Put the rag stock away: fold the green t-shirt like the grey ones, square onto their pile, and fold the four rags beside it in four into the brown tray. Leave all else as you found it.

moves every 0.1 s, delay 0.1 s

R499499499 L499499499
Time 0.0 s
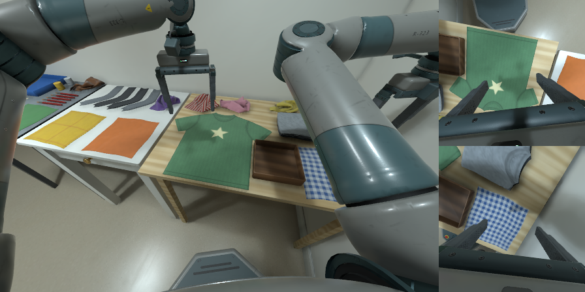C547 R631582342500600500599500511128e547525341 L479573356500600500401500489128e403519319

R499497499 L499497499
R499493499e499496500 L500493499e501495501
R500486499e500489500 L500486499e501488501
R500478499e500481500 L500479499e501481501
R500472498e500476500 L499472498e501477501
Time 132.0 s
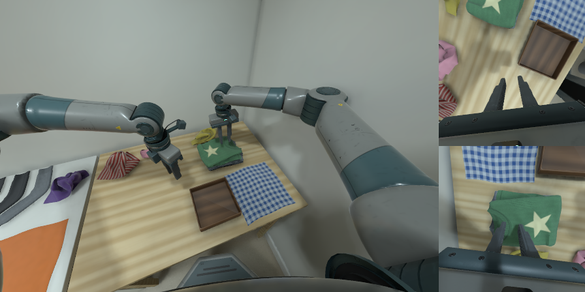C547 R510639385508600502405508470032e579561344 L458626327503600502578498438032e374545308

R502501498
R503502497
R504503497500501500500
R506505497
R507507496
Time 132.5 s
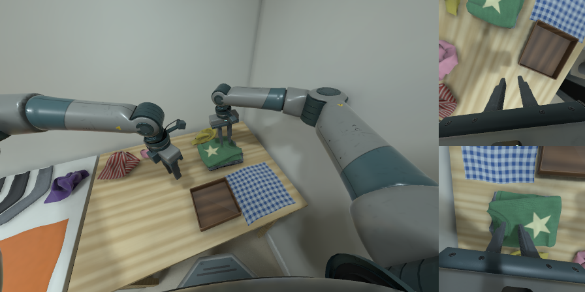C547 R510640385508600502405508470032e580561344 L458626327504600502578498438032e375545308

R509509496501501501500
R511510495501502501500
R513511495
R515512495500502501500
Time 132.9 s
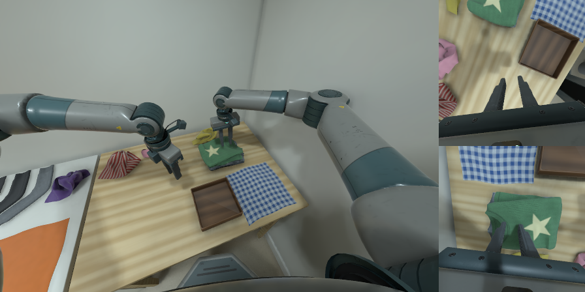C547 R513642384508600503405508471032e584563343 L459627327504600502578498438032e377545309

R517513495
R519513496499502501500
R507500500500500501500 B500500500
hold
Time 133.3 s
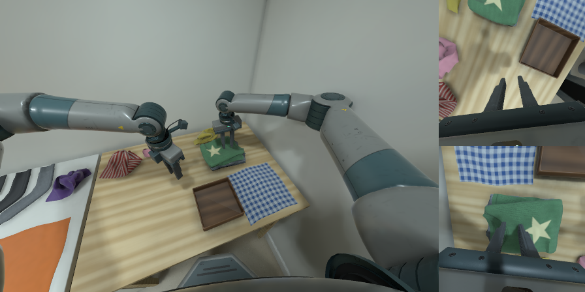C547 R516645382508600503404508472032e590565343 L461627327504600502578498438032e381545310

B500500500
R508496503500500500500 B500500500
R509496504500501500500 L508498500
R506500499500500501500 B500500500
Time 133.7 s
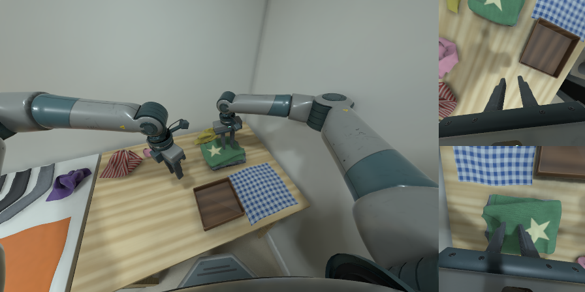C547 R516645382507600503405508471032e591565343 L462627327504600502578498438032e382544311

R503503498
R501504497
R499504497
hold
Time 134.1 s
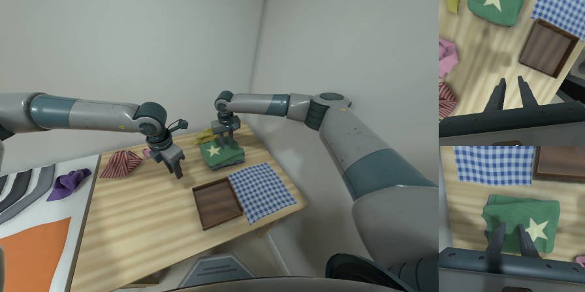C547 R513644382507600504405507471032e587565344 L461627328504600502578498438032e379545311

R501503500
hold
hold
R500499501 B500500500
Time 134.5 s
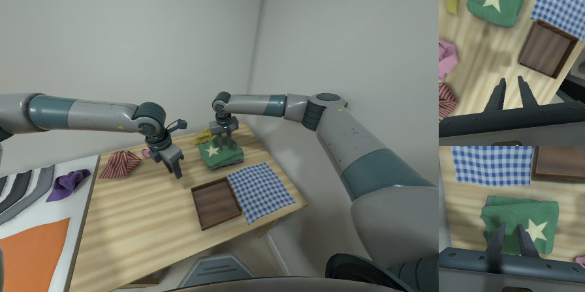C547 R510645381507600503405507471032e583566344 L459626328504600502578498438032e376545310

R498498501
R496496502
R493494502
R489492502500501499500
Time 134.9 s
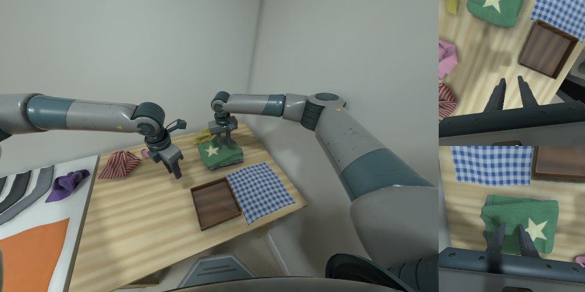C547 R508645381506600503404507471032e581565344 L458626327503600502578498438032e375545309

R485489501
R483487500
R481487500500501499500
R481487500500501499500
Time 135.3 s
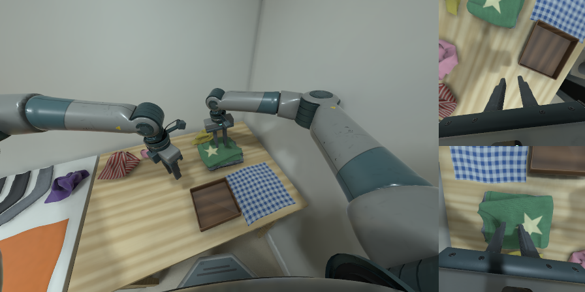C547 R503642382507600503404508472032e575564344 L458626327503600502578498438032e374545308

R481487499501501499500
R483487499501501499500
R484488498501501499500
R487489498
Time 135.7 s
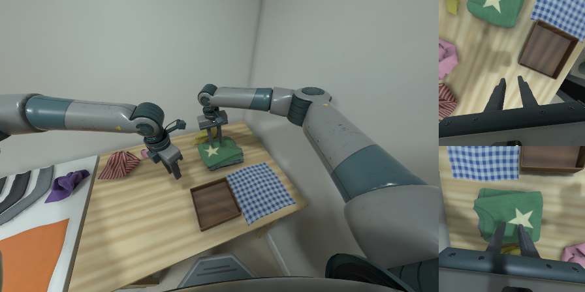C547 R497638382509600503404509473032e569561345 L458626327503600502578498438032e374545308

R489491497
R492493497
R495495498
R497497498
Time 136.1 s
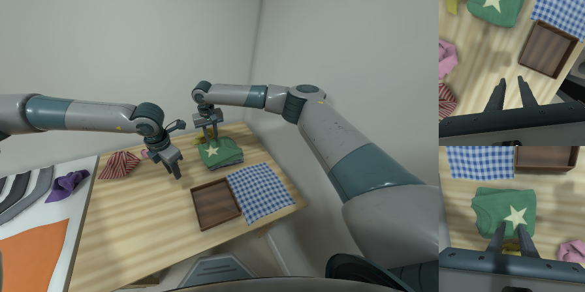C547 R493635381509599503404510474032e564560345 L458626327503600502578498438032e374545308

hold
R500499499
hold
hold
hold
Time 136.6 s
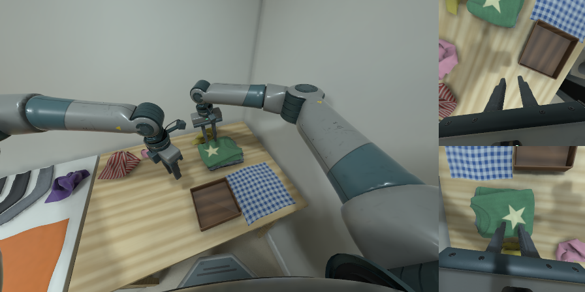C547 R492634381509600503404510474032e564560345 L458626327503600502578498438032e374545308

hold
hold
R500499499
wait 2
R503499500500501499494
R507500501499501497500
R512500502498501495494
R517501503497500494500
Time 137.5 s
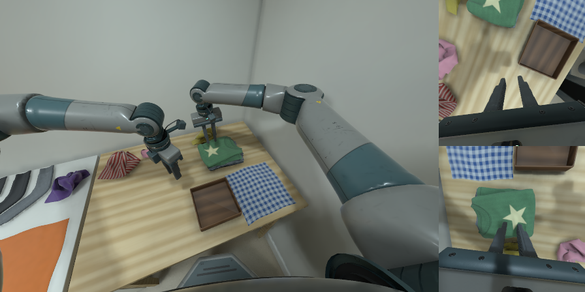C547 R493634382511599503404512475020e563560345 L458626327503600502578498438032e374545308

R523502504496500492494
R528503505496500490500
R531505505496501488495e490499500
R532507505497501488500e491501500
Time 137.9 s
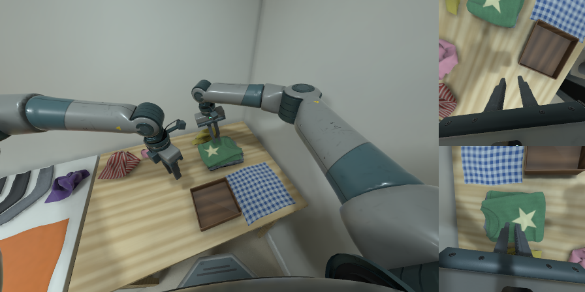C547 R500635383521598498405520474008e562560345 L458626327503600502578498438032e374545308

R532509505498500488497e492501500
R532510504498500488500
R533513502499500488500
R533515500500500488500
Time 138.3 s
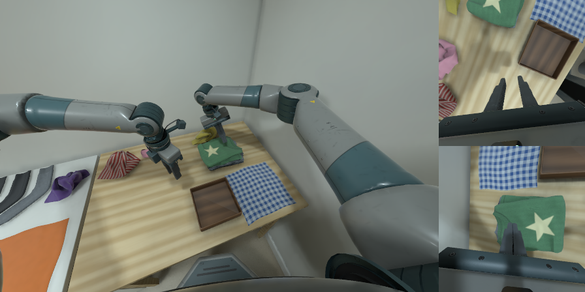C547 R511639385534594495409532474000e560559345 L458626327503600502578498438032e374545308

R527518499500499490500
R519519498500499493500
R510519498
R505517498
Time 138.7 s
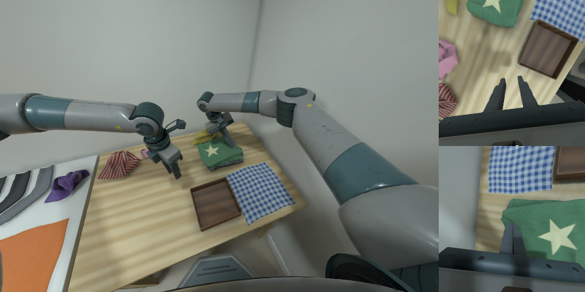C547 R519645385544589495413541473000e560562345 L458626327503600502578498438032e374545308

R502514499
R501510499
hold
R500502499501500500500
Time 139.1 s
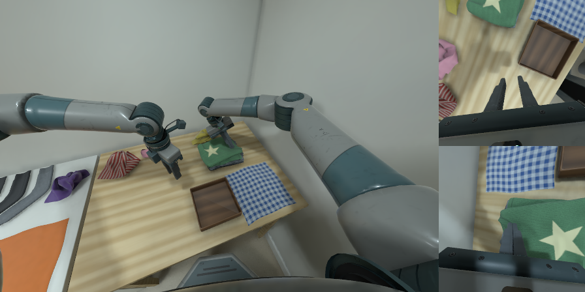C547 R520650385545589495413542473000e559566345 L458626327503600502578498438032e374545308

hold
hold
hold
R501498498
R501498497500501500500
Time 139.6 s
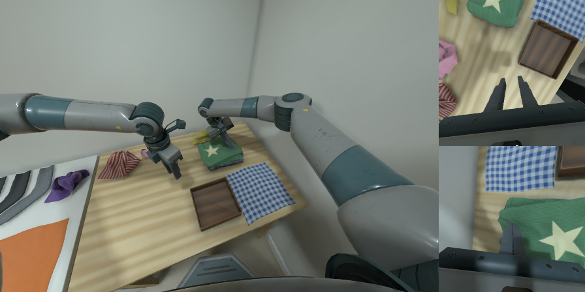C547 R520650385545589495413542473000e559566345 L458626327503600502578498438032e374545308

R502498496
R503499494
R504499492501501500500
R504499491501502500500
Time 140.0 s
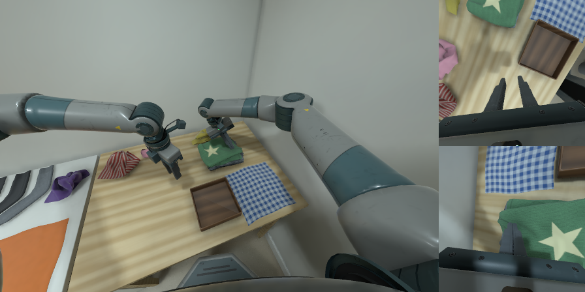C547 R520650384545589495413542474000e560566345 L458626327503600502578498438032e374545308

R504499490501503500500
R504499490
R504499491500502500500
R504499492
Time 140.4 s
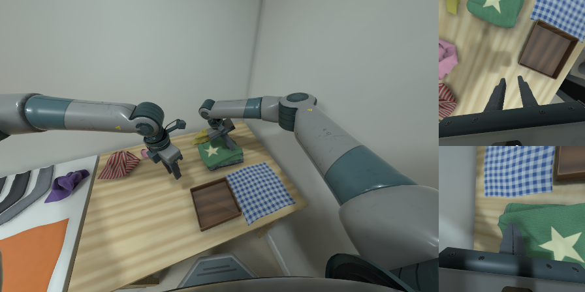C547 R521650381545589495413543477000e562566345 L458626327503600502578498438032e374545308

R503499494501501500500
R502499495501501500500
hold
hold
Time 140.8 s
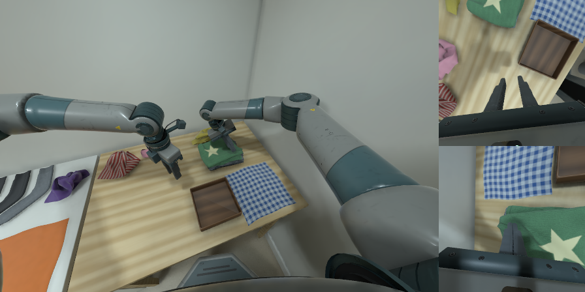C547 R522650379545589495412543478000e564566345 L458626327503600502578498438032e374545308

hold
R501499499
R501498499500500500540 L501499499500500500508
R500495499 L500499499
R499491498 L499499498500501501500
R496486498e495491501 L497499498499503502500
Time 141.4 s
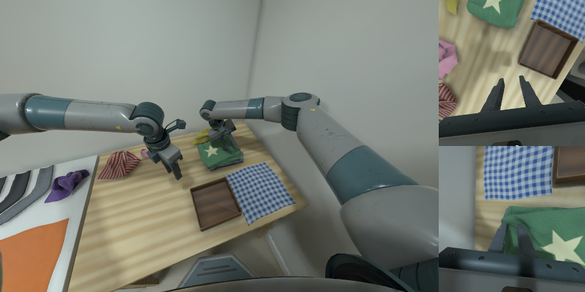C547 R522649379545589495412543478040e564566345 L458626327504600502578498438040e374545308

R494481497 L495499498499504503500
R490476497 L492498499499506503500
R486474497500501501500 L488498501499509502500
R481473497502505503500 L481497505500513501500
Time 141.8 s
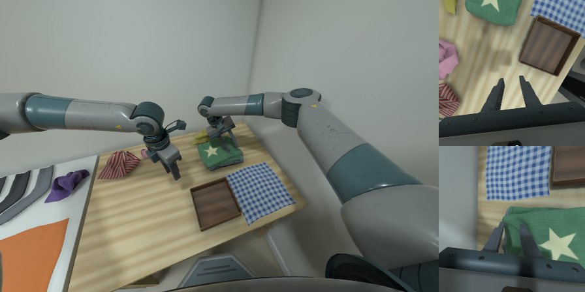C547 R520644379545589495412543478040e564562345 L456626326501600500576500435040e374544308

R476474496504510505500 L475497510500516500500
R471475495507515506500 L471497515500519500500
R469478495509518507500 L469497518500520500500
R470482495509520508500 L470497520500520501500
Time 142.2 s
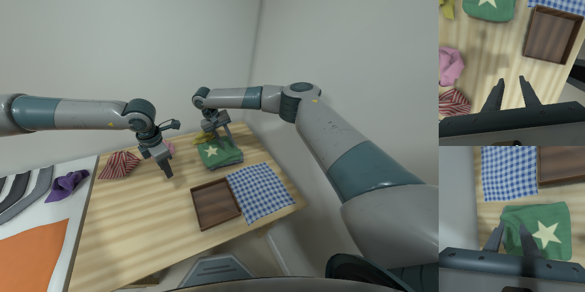C547 R512635378540591495409539488040e561558345 L449625330500600500563500422040e369544303

R472485494509521508500e494494500 L472497521500519501500
R475489493508520507500e493495500 L477498521500517501500
R478492492507519505500 L482498519500515500500
R479494492506518505500 L484498518501514500500
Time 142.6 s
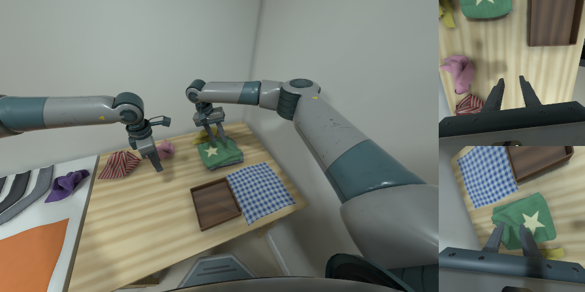C547 R502630376531595496406531515040e559556345 L439625337500600500544500410040e364545299

R480495492505518505500 L485498517501514500500
R480495492505518505500 L485498517501513500500
R481495492505518504500 L486498517500513500500
R481495492505518504500 L487498517500513500500
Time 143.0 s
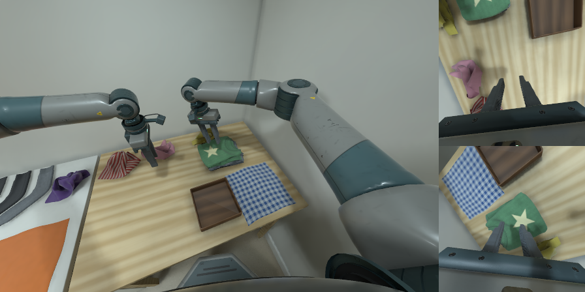C547 R495629374525597497410525537040e557556345 L433625343500600500528500404040e363545297

R481495492505518504500 L487498517500513501500
R481495493505519505500 L487498516501513501500e501499501
R481496492504519505500 L487498516501512501500e502499502
R482496492504519504500 L487498516501512500500e502500502
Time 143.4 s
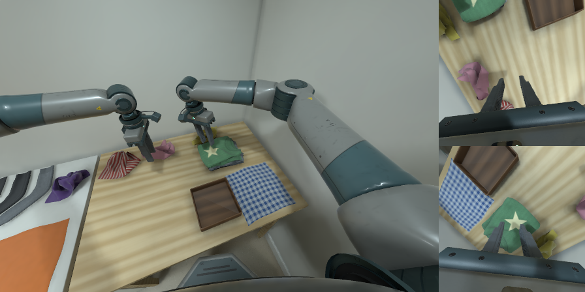C547 R488627372520598498419518556040e555557345 L428625349500600499513499401040e363546297

R482496492503518504500 L488498517500512500500e503500503
R482496493503518504500e492500499 L488499516500512500500
R483496493503519504500e493500499 L488498516500511500500
R483496493503519504500e493498499 L489498516501511500500
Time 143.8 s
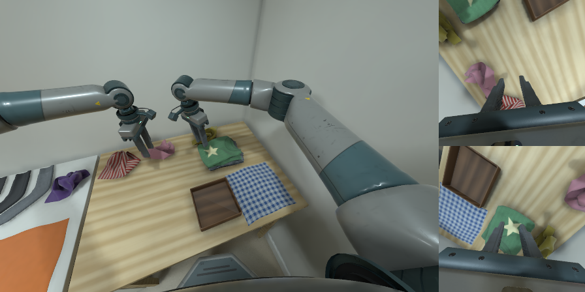C547 R481626370515599498433511573040e553557345 L424624355500600500499500400040e363545297

R484497492503519504500 L489499515501511500500
R484497493503519504500 L490499515501511501500
R484496493502519504500 L490498515500510501500
R485497493502519503500 L491498515500510501500
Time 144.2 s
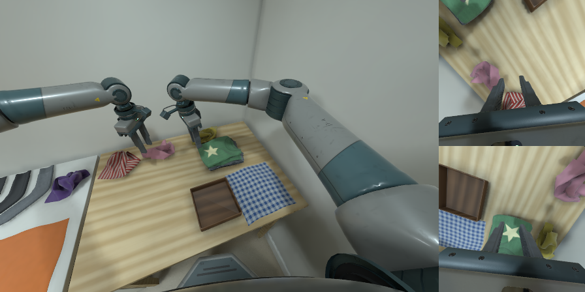C547 R475625368510600499451506587040e551556345 L420624361501600500486500401040e363545297

R485498493502519503500 L491498515500509500500
R486498494502519503500 L491498514501509500500
R486497494501519503500 L491498514501508500500
R487497494501519503500 L491498514501508500500
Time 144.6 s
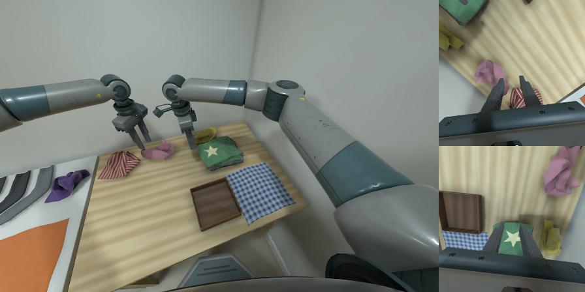C547 R470625366506600499472502596040e548557345 L416624366500600500474500403040e365545299

R487497494501519503500 L492498514500508500500
R489498495501520503500 L492499513500507501500
R489498495501520502500 L493499513500507501500
R490498495501520502500 L494499512500506501500
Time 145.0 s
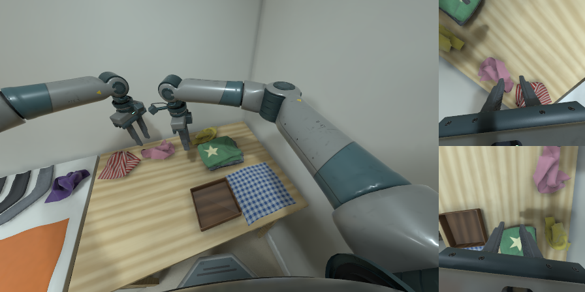C547 R465624364503600500495501600040e546558344 L413624371501600500465500406040e366546300

R490498495501519502500e490500499 L494498512500506500500
R491498495501519502500e493499499 L495499512501505500500
R491498495500519501500 L495499511501504500500
R493498496500518501500 L497499510501503500500
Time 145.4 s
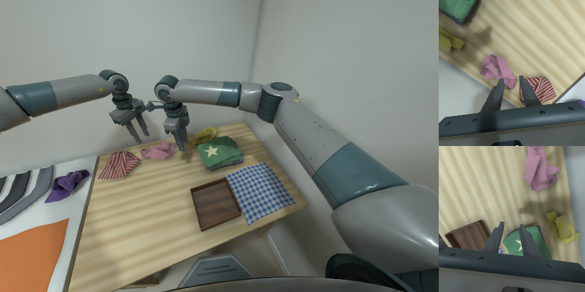C547 R461624363501600500518500598040e544558344 L410624376500600499459500409040e368547302

R494499497500516501500 L497498509500502500500
R496499497500514501500 L498498507500502500500
R497499497500511500500 L499498505
R499499498500508500500 L499499503
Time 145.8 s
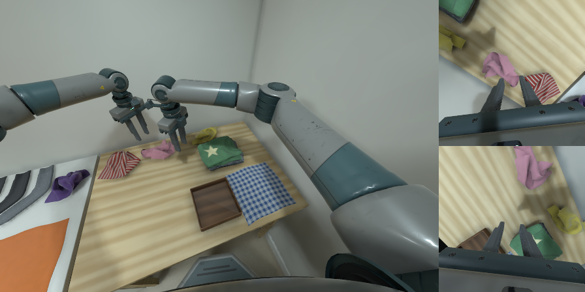C547 R459624362500600500537500593040e542558344 L409624379501600500456500410040e370547304

R499499498500505500500 L500499502
hold
hold
hold
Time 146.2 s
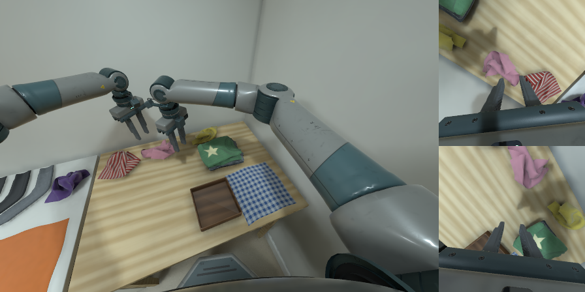C547 R458624361500600500544500590040e541558343 L409624380501600500455500410040e370547304

hold
hold
L501498498
hold
hold
L501498499
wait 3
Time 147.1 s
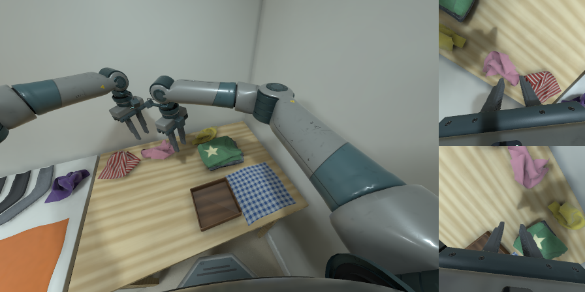C547 R458624361500600500544500590040e541558343 L408624380501600500455500410040e370547304

B498500497
B493501488
B487502476
B480503464
B474504453
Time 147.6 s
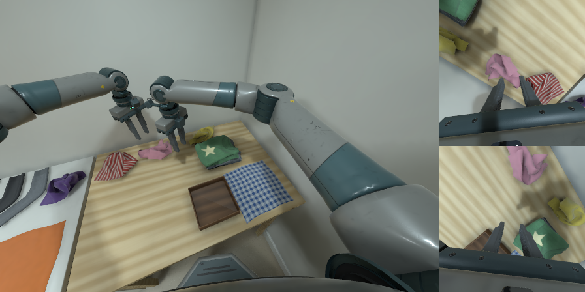C547 R458624361500600500544500590040e542558343 L409624380501600500455500410040e371547303

B468505443
B464506435
R501499499 B460507428
B458508423
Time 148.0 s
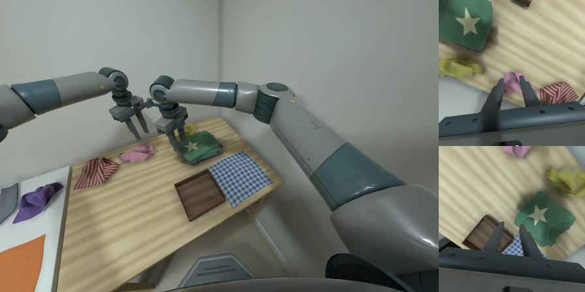C547 R458624361500600500544500590040e541558343 L409623380501600500455500410040e370547304

B456508420
B456508419
B456508420
B458508423
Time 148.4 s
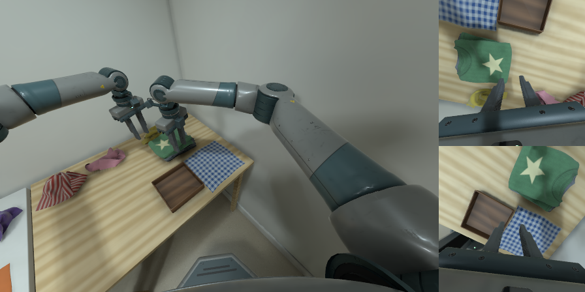C547 R458624361500600500544500590040e541558343 L408624380501600500455500410040e370547304

B460507429
B464506435
B469505444
B475504453
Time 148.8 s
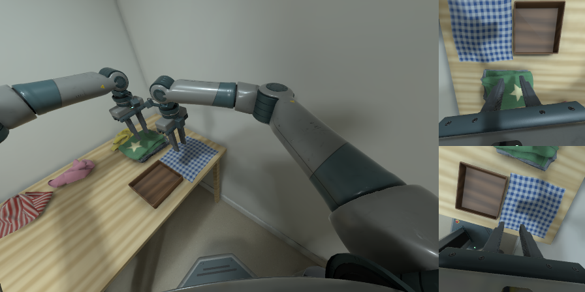C547 R457624362500600500544500590040e541558344 L408624381500600500455500410040e370547305

B481503465
B487502476
B494501489
hold
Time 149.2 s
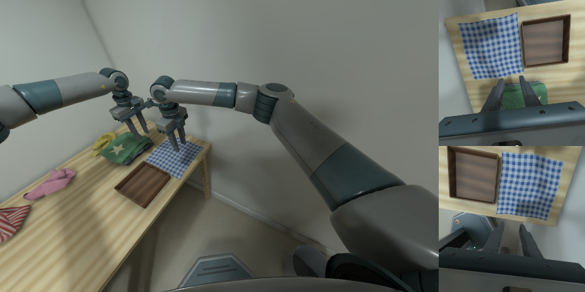C547 R457624362500600500544500590040e541558344 L408624381500600500455500410040e370547305

hold
hold
hold
hold
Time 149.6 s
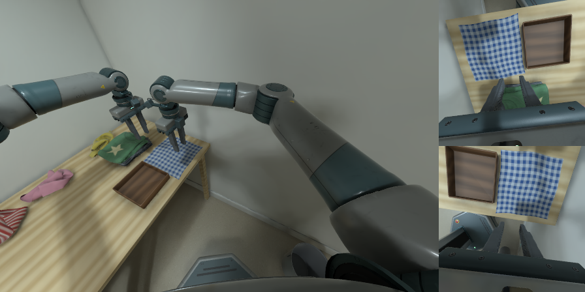C547 R458624361500600500544500590040e541558343 L409624380501600500455500410040e370547304

hold
hold
hold
hold
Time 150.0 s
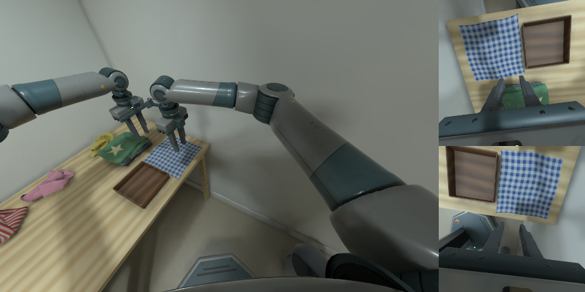C547 R458624361500600500544500590040e541558344 L408624380501600500455500410040e370547304

hold
R502501500 L502500500
R502503502 L502503503
R502507505 L502507507
R502511508 L503511511
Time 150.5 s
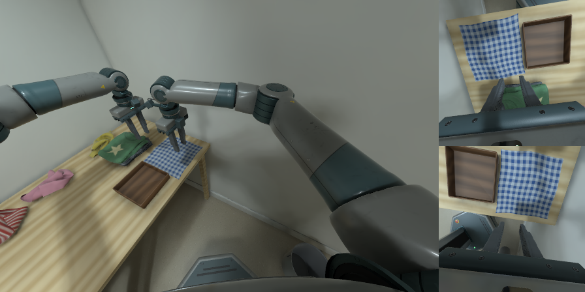C547 R458624362500600500544500590040e541558344 L409624381501600500455500410040e371547305

R502516510 L504515514
R502520512 L504519516
R502524513 L505524518
R502527514 L504527520501499501500
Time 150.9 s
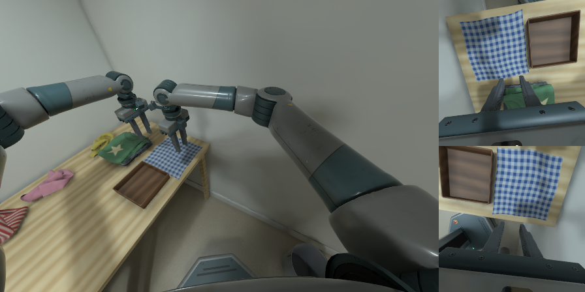C547 R458629365500600500544500590040e541561343 L410629385501600499455500410040e374550308

R503530513 L504530519
R503531513 L503530518
R502531511 L503531515
R501532509 L502532514
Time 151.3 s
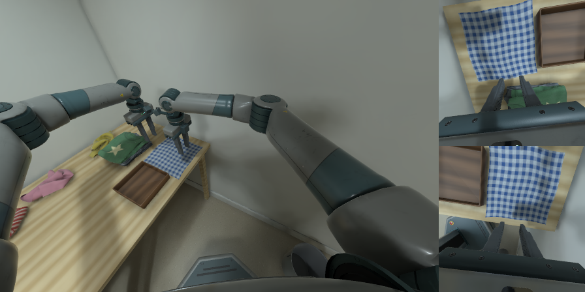C547 R459639370500600500544500590040e539567342 L410639392500600499456500410040e381556313

R501533508e490517495 L501533512
R501534507 L501533511
R501532505 L501532508
R501530502 L501530504
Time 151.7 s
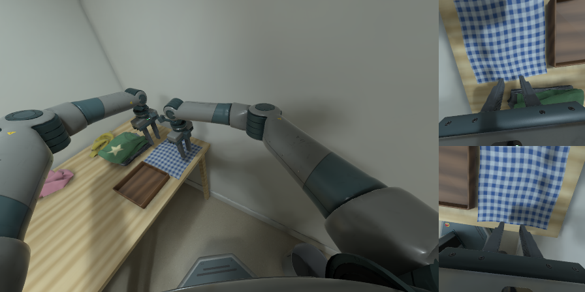C547 R459651373500600500544500590040e537573341 L411651397500600500456500410040e388564317

R501526500 L501525502
R501521500 L501521499
R501515499 L501514499
R501509499 L501510498
